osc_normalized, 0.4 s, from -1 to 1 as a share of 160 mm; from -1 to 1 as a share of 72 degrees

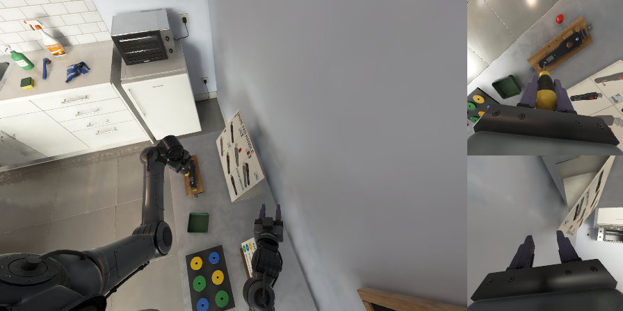R 436 -14 299, 87 19 -46, -35 89 -29, 46. L 438 418 216, 1 1 -100, 100 -6 1, 30. Base. Camera 218 32 1012, 44 24 -87, 48 -88 0

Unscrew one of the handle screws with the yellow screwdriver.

[0.000, 0.000, 0.000, 0.000, 0.000, 0.000, 0.03, 0.017, -0.005, -0.070, -0.003, -0.004, -0.317, 1.00, 0.000, 0.000, 0.000]
